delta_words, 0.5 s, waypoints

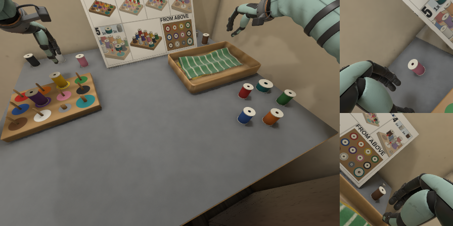R 235 207 545, -14 93 34, -38 -37 85, 14, tips 13 26 104, 17 53 105, 4 53 105. L -363 220 394, 1 100 -2, 40 -2 -92, 42, tips 13 -12 104, 17 -67 105, 3 -67 105. Base. Head 0 28. Camera 315, 0 80 60, 100 0 0

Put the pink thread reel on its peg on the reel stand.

R right 0 tipaway 0t500500500i500500500m500500500 L right 13 down 27 away 86 tipaway 1 close 1t500500500 B500500500
